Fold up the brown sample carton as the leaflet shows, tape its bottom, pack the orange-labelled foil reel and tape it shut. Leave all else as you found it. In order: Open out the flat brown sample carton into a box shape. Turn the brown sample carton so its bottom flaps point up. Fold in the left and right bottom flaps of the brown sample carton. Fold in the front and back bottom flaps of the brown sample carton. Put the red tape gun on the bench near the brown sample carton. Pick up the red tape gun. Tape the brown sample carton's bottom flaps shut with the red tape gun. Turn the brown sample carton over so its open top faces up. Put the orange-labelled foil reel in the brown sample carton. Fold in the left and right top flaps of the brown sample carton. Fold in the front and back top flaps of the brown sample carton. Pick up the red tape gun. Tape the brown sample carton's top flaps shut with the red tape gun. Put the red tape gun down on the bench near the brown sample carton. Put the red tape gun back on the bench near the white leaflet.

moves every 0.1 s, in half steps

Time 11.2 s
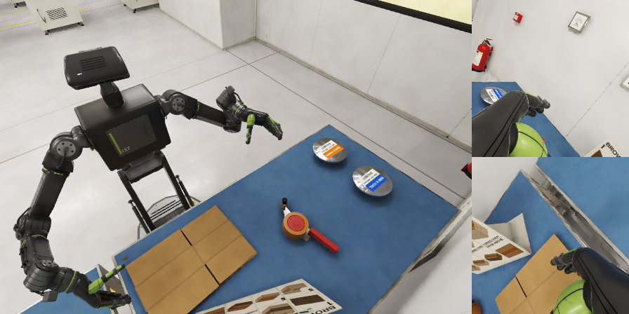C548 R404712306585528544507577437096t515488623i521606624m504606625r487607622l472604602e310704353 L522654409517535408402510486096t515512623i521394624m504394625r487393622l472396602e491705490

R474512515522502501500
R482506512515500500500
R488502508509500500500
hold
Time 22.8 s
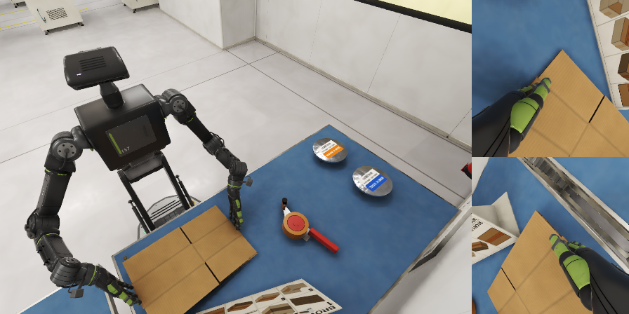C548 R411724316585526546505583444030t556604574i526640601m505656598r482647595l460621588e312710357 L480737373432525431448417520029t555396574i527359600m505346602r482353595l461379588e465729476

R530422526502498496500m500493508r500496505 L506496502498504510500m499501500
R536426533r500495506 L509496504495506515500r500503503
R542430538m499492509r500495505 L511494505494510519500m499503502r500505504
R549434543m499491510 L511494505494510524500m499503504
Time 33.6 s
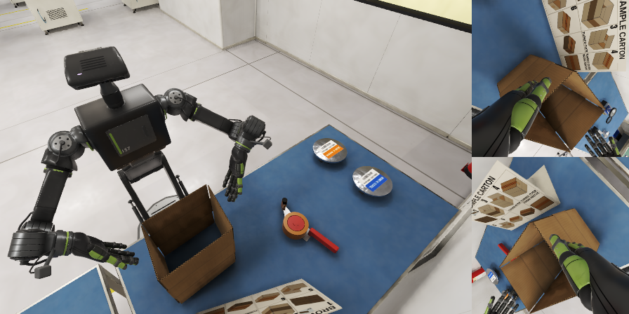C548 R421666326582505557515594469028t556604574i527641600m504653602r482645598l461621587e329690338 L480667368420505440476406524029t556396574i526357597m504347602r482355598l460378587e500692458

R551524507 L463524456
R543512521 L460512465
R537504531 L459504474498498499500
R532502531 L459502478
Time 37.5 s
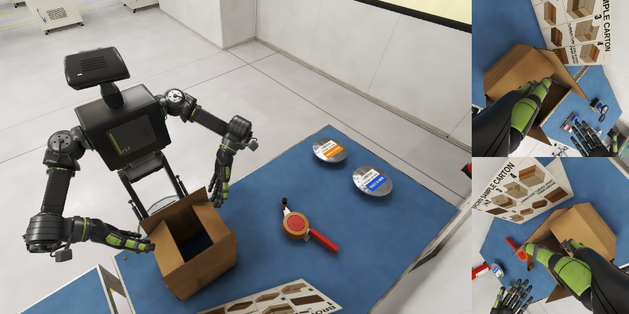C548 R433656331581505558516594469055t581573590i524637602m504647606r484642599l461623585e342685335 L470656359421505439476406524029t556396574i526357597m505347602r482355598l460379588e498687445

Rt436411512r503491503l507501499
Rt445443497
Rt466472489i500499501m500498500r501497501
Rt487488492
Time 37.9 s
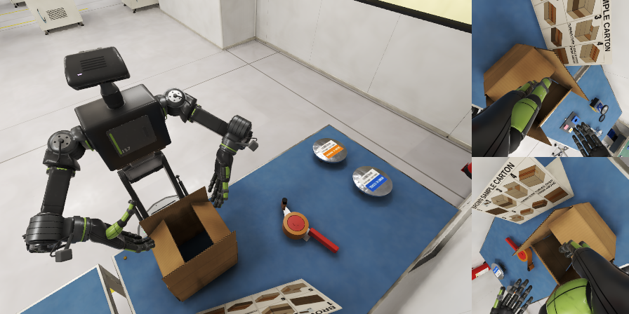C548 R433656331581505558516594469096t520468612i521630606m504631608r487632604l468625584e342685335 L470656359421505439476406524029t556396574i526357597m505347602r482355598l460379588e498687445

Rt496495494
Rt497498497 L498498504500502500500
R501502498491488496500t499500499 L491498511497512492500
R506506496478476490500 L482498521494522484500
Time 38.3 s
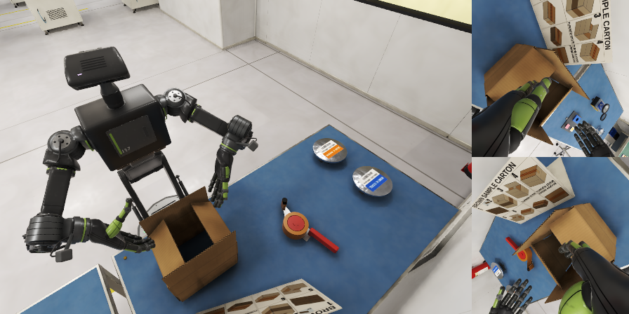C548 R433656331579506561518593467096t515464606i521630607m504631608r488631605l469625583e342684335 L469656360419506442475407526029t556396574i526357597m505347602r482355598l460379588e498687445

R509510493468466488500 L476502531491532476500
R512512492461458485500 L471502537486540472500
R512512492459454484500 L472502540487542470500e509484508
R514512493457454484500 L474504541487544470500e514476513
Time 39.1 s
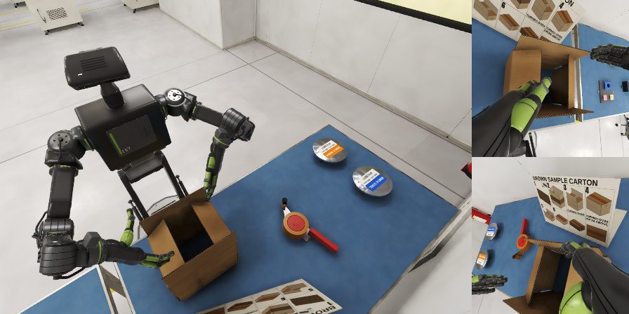C548 R438664328533538586567555450096t515464606i521630607m504631608r488631605l469625583e354678334 L459660377408539493465429561029t556396574i526357597m505347602r482355598l460379588e503678450

R515514500457456484500 L483510540487544470500e512470514
R516516503457454484500 L483512540485546469500e509474510
R518518503457454484500 L483512539486546468500e509472510
R519518506459454484500 L483514539486546468500e510464513
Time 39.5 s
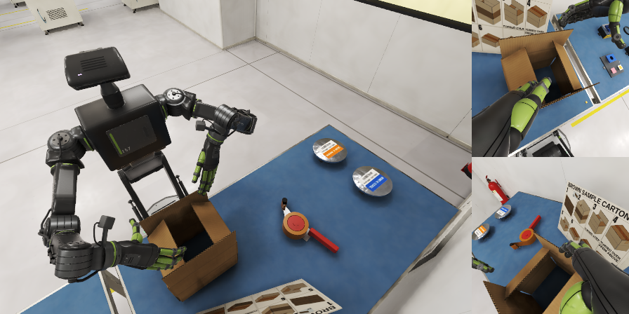C548 R440668328513560579586534461096t515464606i521630607m504631608r488631605l469625583e362673335 L456664386419557515472442576029t556396574i526357597m505347602r482355598l460379588e506672453

R522522510457454484500 L482516538486548466500e509466510
R527524514458454482500 L482518536485548465500e504478502
R529526515460456483500 L482518531485548465500e503476499
R530530515459456484500 L479520528485550465500e502476496
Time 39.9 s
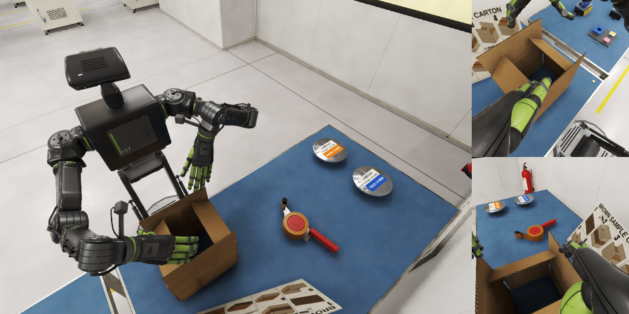C548 R447675329496583555599511490096t515464606i521630607m504631608r488631605l469625583e369671337 L453669395450580533492458590029t556396574i526357597m505347602r482355598l460379588e507665454

R531534518457456484500 L480518526485550465500e502476496
R533532521458454482500 L481516524485552465500e502472496
R531534520460456483500 L484516521485550465500
R531536520459456484500 L483514519485548465500e499480487
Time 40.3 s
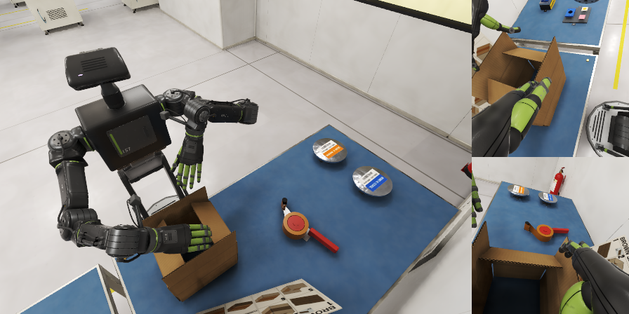C548 R454683332494597524597501523096t515464606i521630607m504631608r488631605l469625583e374672339 L451674400488593535518467593029t556396574i526357597m505347602r482355598l460379588e507660453

R527546518462460486500 L482520512487544468500e498474490
R521560516469466487500 L482526505488538473500
R511572509480478491500 L485530500492524483500
R501576503 L487534494496510494500
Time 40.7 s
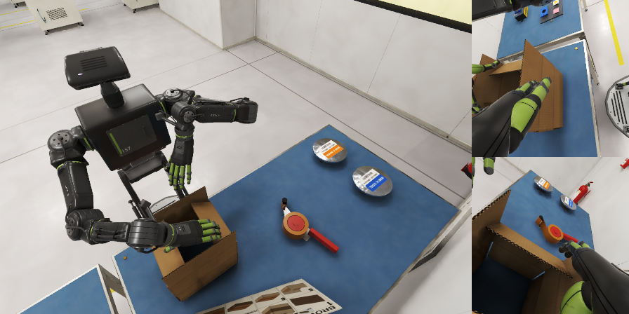C548 R460696334499600500589500546096t515464606i521630607m504631608r488631605l469625583e375678341 L449680402516595527537469588029t556396574i526357597m505347602r482355598l460379588e506657450

R497578501 L487536490
R497578501 L486536492
R497568501 L488532493500500500500
R496558500 L492524494
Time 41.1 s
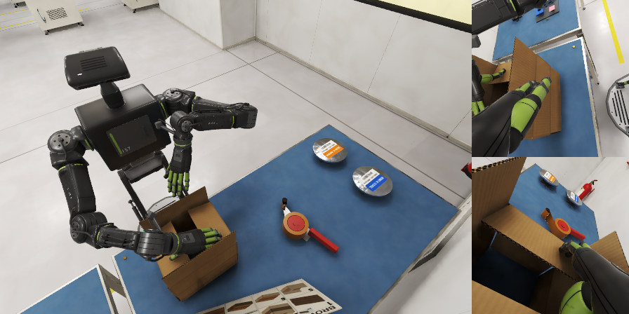C548 R460711334500600500588500547096t515463606i521630607m504632607r488631605l469625583e372687343 L447687400516595527538469587029t556396574i526357597m505347602r482355598l460379588e506661449

R496540500m500498501 L494514498
hold
hold
R494508499m500497502
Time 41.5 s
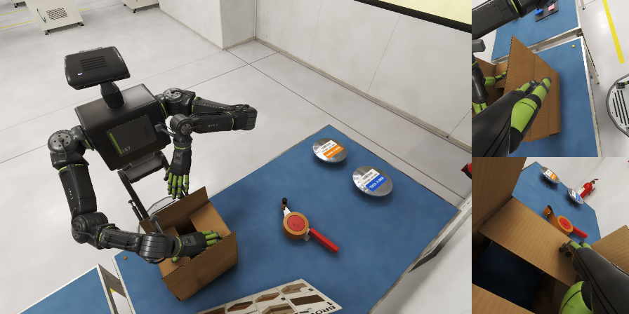C548 R460716334501600500589499547096t515463606i521630607m504632607r488631605l469625583e372689344 L447690399517595526538469587029t556396574i526357597m505347602r482355598l460379588e505663449

Rm500497503
Rt501501501
Rm500496503 L498498499
L497500497
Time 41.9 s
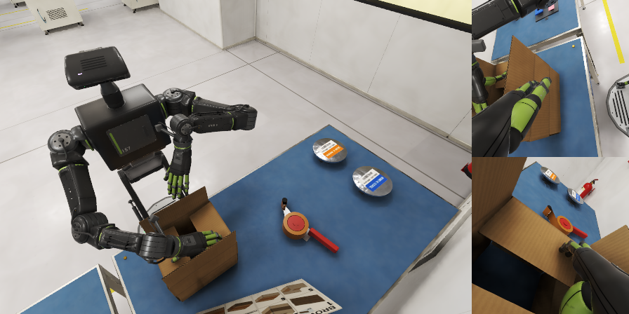C548 R460716334501600500588499547096t515463606i521630607m504632607r488631605l469625583e372689344 L447690399516595526538469587029t556396574i526357597m505347602r482355598l460379588e505663449

Rm500495503
L498498499
Rt501501502
hold
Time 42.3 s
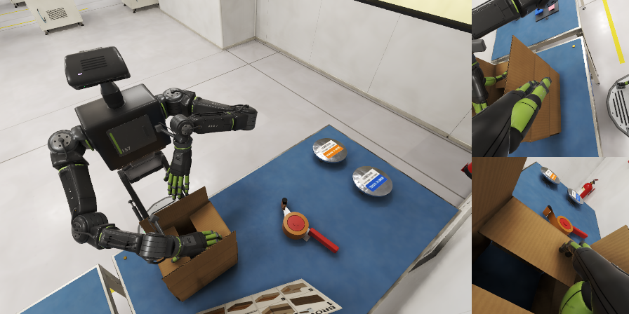C548 R460716334501600500588499547096t515463606i521630607m504632607r488631605l469625583e372689344 L447690399516595526538469587029t556396574i526357597m505347602r482355598l460379588e505663448

Rm501494504 L501498494
L508500477
L517500461
Rm500494504 L522502449l500499499
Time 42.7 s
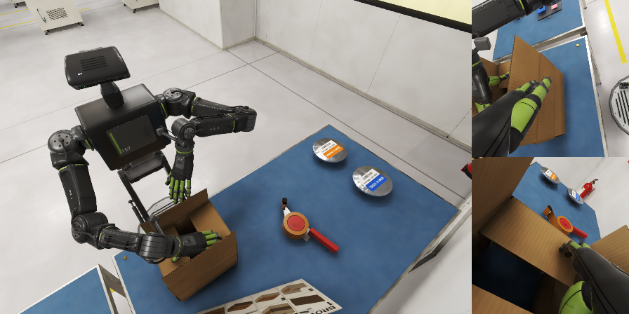C548 R460716334501600500588499547096t515464607i521630607m504631608r488631605l469625583e372689344 L450690393516595526538469587029t556396574i526357597m505347602r482355598l461379588e505663447

L525506443l499498497
Rm501494503 L526514446l498497496
L523522451r500499499l497497495
Rt503501500 L522530459r497499498l497497495
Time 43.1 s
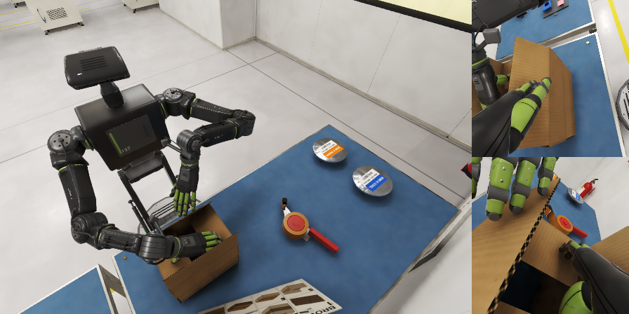C548 R460716333501600499589499547096t513464607i521630607m503628609r488631605l469625583e372689344 L455693383517595526539470587029t556396574i526357597m505347602r486356598l461379588e503665443

Rt504501500m503497501 L516540468r496499498
R497506503m503498501 L511550479r495500499l500498497
R496494500t505501501m503499501 L505554489r495500499
R494470493m502500501 L500556496r496500500l501500500
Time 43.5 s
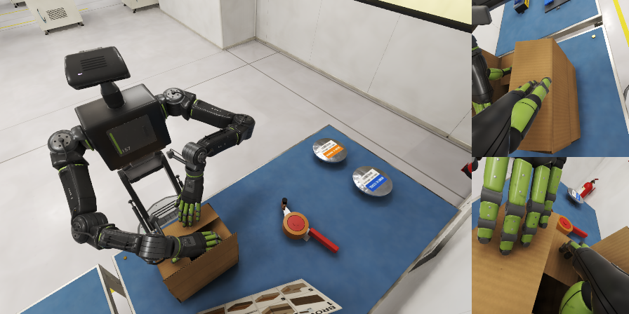C548 R460716333501600500588500547096t514464606i521630607m504627609r488631605l469625583e372689344 L458703377516595525538471588030t556396574i526357597m505346600r482355597l460379587e503670444

R493446486 L498554499r499500500
R492428483m500501500 L497546501504500500500r501500501
R492412483t499500500m499502499 L497532503m501502503l500500499
R489400484498500499500t498499499m498503498 Lm502504505
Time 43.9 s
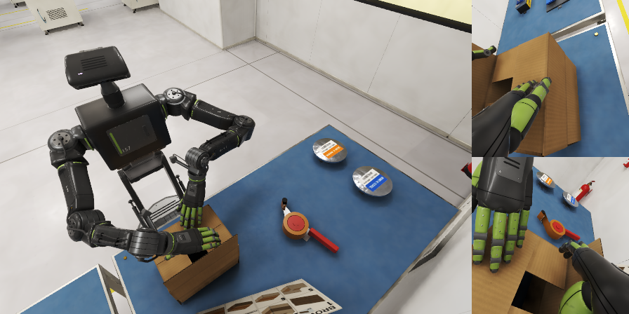C548 R459699330500600499588500547096t517464607i521630607m505629609r488631605l469625583e374680342 L458710376515597521538475589033t556396574i526355595m502341594r481354597l461381590e503675446

R494400473495498496500 L496520505i501501502m503505507r501501501
R506410455489498491500t498499500 Lm504506509r501500500l499497496
R525434443481498488500t499500500 Li502502503m504507510r501501501
R546466433472498484500 Li502503503r501501501
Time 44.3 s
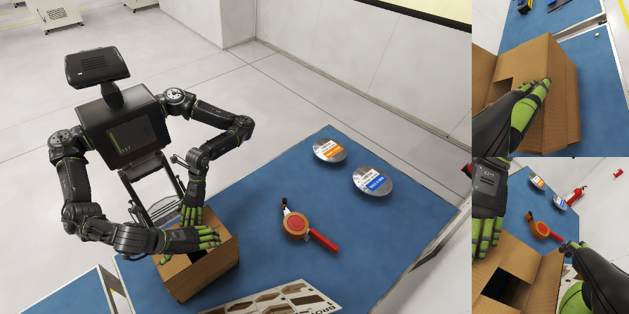C548 R463682319508599489588499548096t515463606i521630607m504630608r488631605l469625583e378667341 L458710376515597520538476589033t556396574i527355595m503340594r482354596l461381590e503675447

R556492435471498481500 Lm504510513r501502502
R553504442475500483500 Li501503503m504511514l499496495
R537506459480502487500 Lm504512514
R517502481 Lm504513515
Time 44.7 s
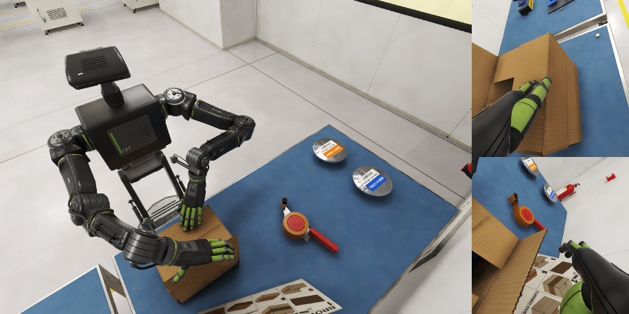C548 R473682308518595473588497548096t515464606i521630607m504630608r488631605l469625583e385660344 L458710376514597519538477589032t556396574i527356596m504341596r483356598l461379588e503675447

Li500503503
Lm504514515r499500500
R496500498 Lm503514515
Li500502503m503515516
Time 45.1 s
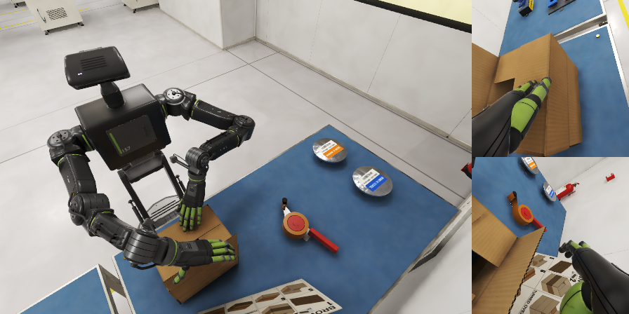C548 R473682308518594472588497548096t515464606i521630607m504630608r488631605l469625583e385660345 L458710376514597519538477589031t556396574i528357597m505343597r482356598l461379588e503675447

Li499502503m503517517
R496500498 Li499502502
R487512486493496495500 Lm503518518
R473528471489492491500 Li499501501
R466546488492494494500 Lm502518518
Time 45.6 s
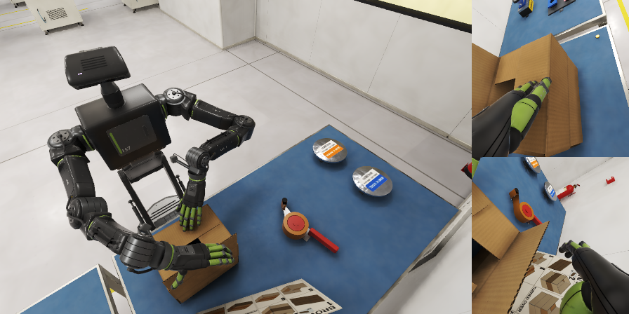C548 R471685305522592469586497551096t515464606i521630607m504630608r488631605l469625583e382665343 L458710376514597519539477589030t556396574i528358598m505344598r482356598l461379588e503675447

R467556516e448564480 Li498501501m502519518
R465544540505500504500 Li498500500m501519518
R462524549512500507500 Li498499499m501520519
R463520550519500512500 Lm501520519
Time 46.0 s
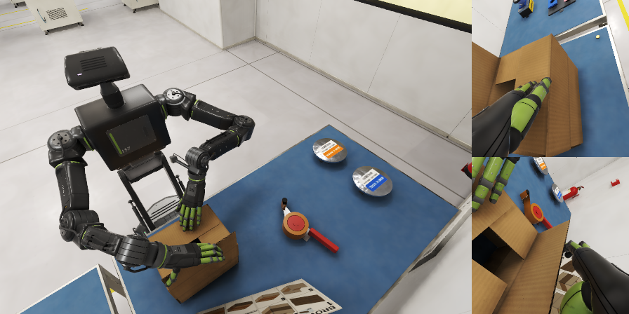C548 R464694311521593471586497551096t515464606i521630607m504630608r488631605l469625583e371676339 L458709376514597518539478589030t556396574i526358598m506345599r482356598l461379588e503675447

R467534547525500517500 Li500499499m500521519
R472546540523500517500i501499501 Li501499499
R475556533518500514500t504500501 Lm498520518
R482562523515500511500t507500501
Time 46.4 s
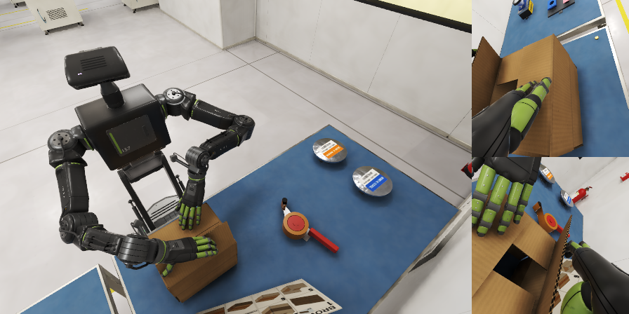C548 R457702321510598485586499551096t510464605i520631606m504630608r488631605l469625583e369681339 L457709376514597518540478589029t556396574i526357597m509347602r482356598l461379588e503675447

R487566514514500508500t508500501i502498501 Ll500501500
R492558508510500507500t508500501i502497502 Lm496519517
R495548502507500503500 Lm495520517
R499526497t504501501 L501516509m495520518l499496495
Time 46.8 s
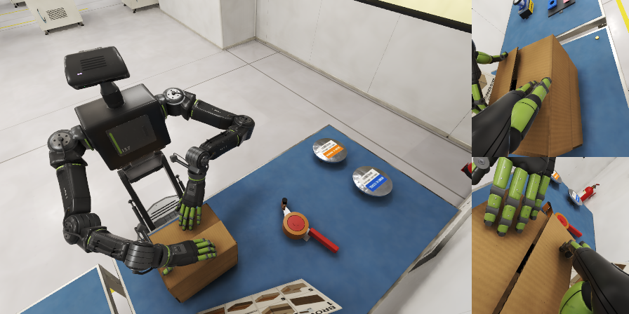C548 R455712323505600492586500552096t516463606i522631606m504631607r488631605l469625583e369685341 L457709376514597518539478589030t556396574i527356597m507346601r482356598l461382591e503675447

R500506496i500497502 L500504511m495520518e495482476
R504474486t502501501m500499501 L502470512m496520517l499496495
R507442479500502500500m500499501 L503430514
R503422482499506497500t499501501 L505410519510492502500m499512509
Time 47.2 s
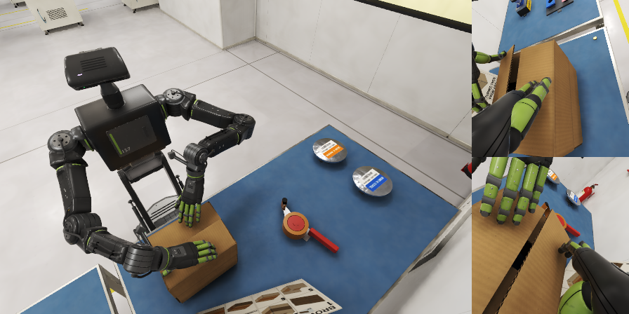C548 R456707320505600493586500551096t519463606i522628608m504630608r488631605l469625583e371681340 L458701377515596523539473588022t556396574i527356597m502362616r482356598l461380588e503670444

R495416487498510495500t498501501i499501500 L510410528504484511500m500502502
R482422497498516495500t497500500i499502499 L519434537500476520500m501490493
R473432506496522494500 L527460542497468527500m502485488
R469440511494526493500 L534476543495464533500m502485486
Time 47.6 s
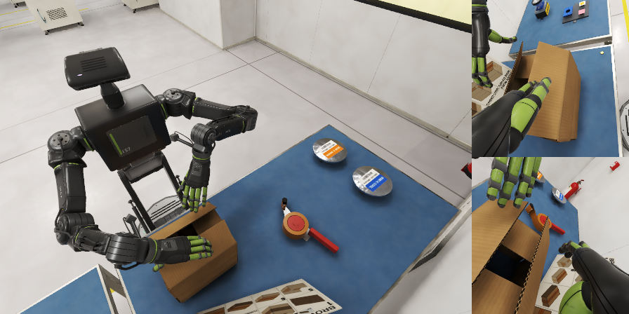C548 R454693318507599491590497543096t517464607i521629607m504630608r488631605l469625583e367676338 L461688383501597524529477593023t556396574i527356597m503360615r482356598l461380589e507666453

R471442511497526492500 L535476541492464534500m501490490
R470442509497524492500 L532474538492464534500
R470442509497524492500e471484487 L528474536493466532500
R473448508496522494500 L524476530494470528500
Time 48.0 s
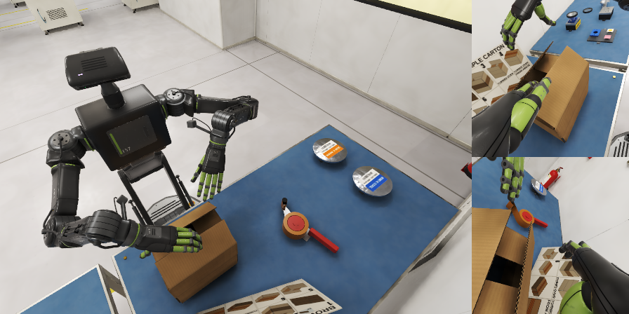C548 R448679321511598485597492522096t516464607i521630607m504630608r488631605l469625583e360675335 L468682392467594512504489599029t556396574i527356597m504347602r482356598l461380589e509668474

R477456508498518495500 L520478524496474524500
R485474504499510497500 L512486514498484514500
hold
L498500499
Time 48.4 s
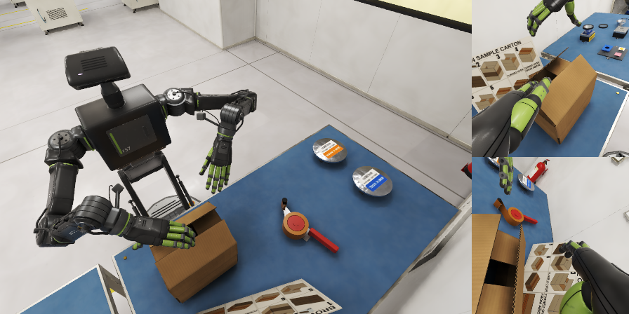C548 R445673322512598483599490514096t516464607i521630607m504630608r488631605l469625583e357673334 L471679395456589505493491599029t556396574i527356597m504347602r482356598l461380589e508667482

L498500499500500500500
hold
hold
B501503500
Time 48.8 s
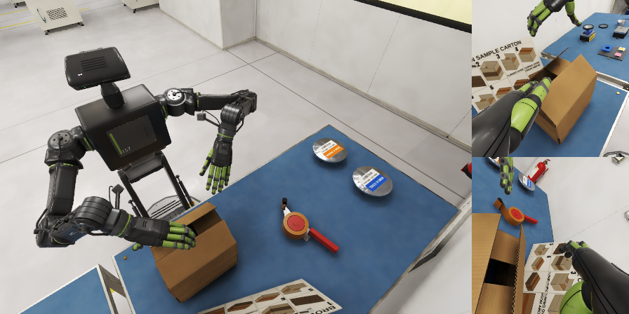C548 R445673321512598483599491514096t516464607i521630607m504630608r488631605l469625583e357673334 L471679395455589505493491599029t556396574i527356597m504347602r482356598l461380589e508667482

B504510501
B507519503
R507500503500500500500 B510527504
L508500506 B513534505
